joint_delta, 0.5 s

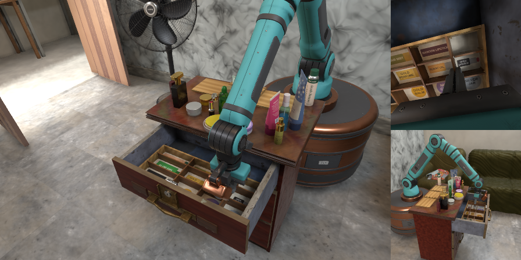R joints -13 36 100 0 50 -3, 822 176 512, -9 -3 -100, -29 96 0, 3. Camera 1217 555 1152, -47 -65 -59, -77 63 -8

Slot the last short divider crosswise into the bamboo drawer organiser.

R500508506500482500497
